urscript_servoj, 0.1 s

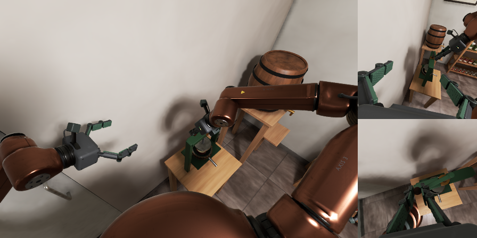R joints -43 136 45 120 -77 41 33, 478 -220 1232, 43 17 -89, 37 -93 0, 21. L joints 41 64 -6 133 -95 66 8, 443 88 1373, 53 -70 -47, -83 -55 -11, 138. Torso joints 566. Camera 64 -23 1863, 62 -17 -77, -27 -96 0
servoj([-0.7508, 2.3808, 0.7861, 2.0937, -1.3461, 0.7122, 0.5804]) # right
rq_move(215) # right
servoj([0.7142, 1.1161, -0.1094, 2.3272, -1.6526, 1.1458, 0.1363]) # left
rq_move(0) # left
set_torso([0.566])

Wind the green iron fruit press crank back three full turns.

servoj([-0.6780, 2.1856, 0.7338, 2.1583, -1.3063, 0.8573, 0.4437]) # right
rq_move(227) # right
servoj([0.7166, 1.1161, -0.1110, 2.3317, -1.6561, 1.1467, 0.1419]) # left
